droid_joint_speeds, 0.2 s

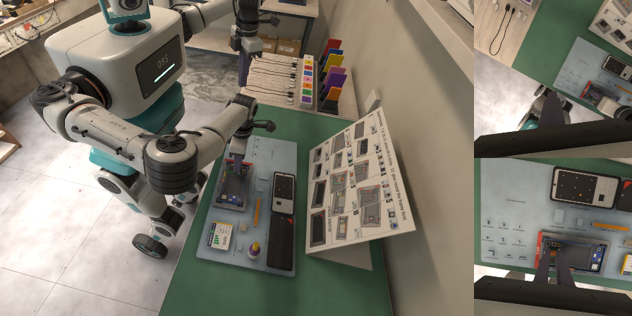R joints 95 14 -104 102 -88 76 -103, 390 -9 847, 1 0 -100, 19 -98 0, 14. L joints 110 53 -81 127 -64 102 -56, 316 197 1042, 0 1 -100, 71 -70 0, 0. Torso joints 331. Base. Camera 530 -505 1505, -18 62 -77, 93 35 6

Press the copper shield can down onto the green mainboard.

[0.00, 0.00, 0.00, 0.00, 0.00, 0.00, 0.00, 1.00, 0.00, 0.00, 0.00, 0.00, 0.00, 0.00, 0.00, 1.00, 0.000, 0.000, 0.000, 0.00]
